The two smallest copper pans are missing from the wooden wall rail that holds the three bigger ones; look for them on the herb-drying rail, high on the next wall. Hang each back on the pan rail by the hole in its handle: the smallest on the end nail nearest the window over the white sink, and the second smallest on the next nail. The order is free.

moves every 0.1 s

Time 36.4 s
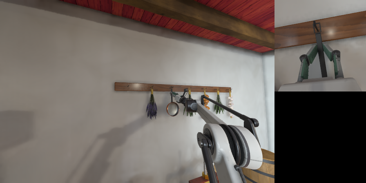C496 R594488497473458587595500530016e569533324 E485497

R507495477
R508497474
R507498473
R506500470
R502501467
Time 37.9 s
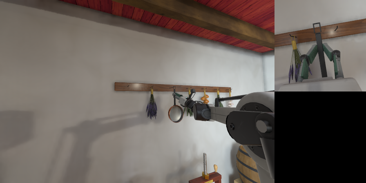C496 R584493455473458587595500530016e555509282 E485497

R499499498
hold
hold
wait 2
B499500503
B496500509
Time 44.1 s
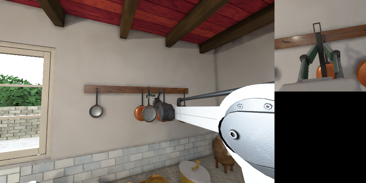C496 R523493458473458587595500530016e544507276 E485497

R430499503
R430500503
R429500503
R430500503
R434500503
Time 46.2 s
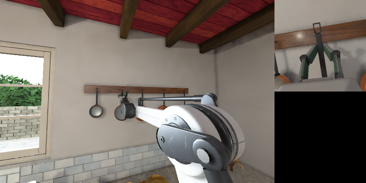C496 R462493471473458586595500530016e528515297 E485497

R478500526
R484500525
R489500523
R492499521
R493499521
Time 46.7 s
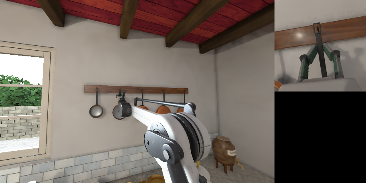C496 R456493481473458586595500530016e522521308 E485497

R494499521
R494501520
R494502518
R495505514
R497507511
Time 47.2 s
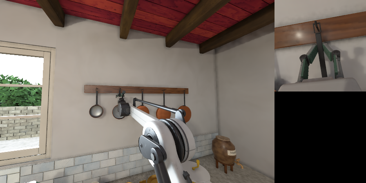C496 R454494488473458586595500530016e519527316 E485497

R498508507
R499507505
R499505503
hold
hold
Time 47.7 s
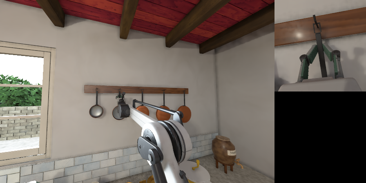C496 R453496490473458586595500530016e519529318 E485497

R500500500
hold
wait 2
R500500500500500500533
hold
hold
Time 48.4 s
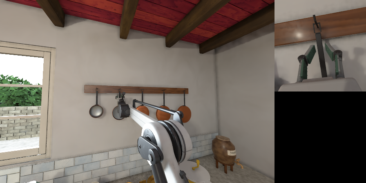C496 R453496490473458586595500530036e519529318 E485497

hold
hold
hold
R500500500500500500540
R501501496500500500540
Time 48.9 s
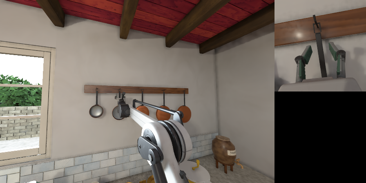C496 R453496490473458586595500530051e519529318 E485497

R503502491500500500540
R507501479500500500540
R511500466500500500540
R515500454500500500538
R517500446
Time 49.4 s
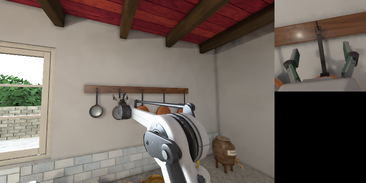C496 R457497479473458586595500530123e522522308 E485497

R518500443
R518500442
R518500444
R517500448
R513500459
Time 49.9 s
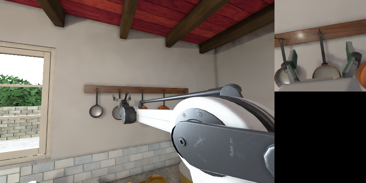C496 R464497456473458586595500530125e531511287 E485497

R509500471
R505500484
hold
R501500497
hold
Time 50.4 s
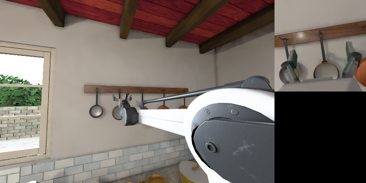C496 R466497450473458586595500530125e534508279 E485497

hold
hold
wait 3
R499500500
hold
hold
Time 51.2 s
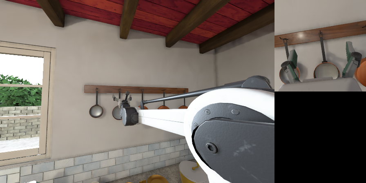C496 R466497450473458586595500530125e534508279 E485497

hold
hold
hold
hold
hold
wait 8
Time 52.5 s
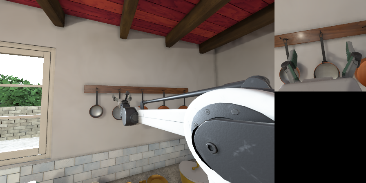C496 R466497450473458586595500530125e534508279 E485497

done
